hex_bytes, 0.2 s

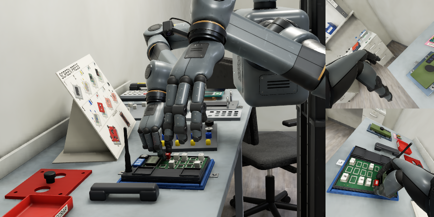R -22 418 1268, 21 98 0, -51 11 -85, 13, tips 16 26 123, 25 67 125, 6 43 74, -13 40 66. L 31 212 783, 1 100 -2, 41 1 91, 96, tips 17 13 122, 29 -106 123, 6 -107 125, -18 -107 121. Base. Camera 460, -1 23 97, 100 6 0

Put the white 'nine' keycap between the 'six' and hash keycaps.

802801778800800800DC07FF7F4802803811800800800800800800800800800800800800800000800800800800800800800800800800800800800800800
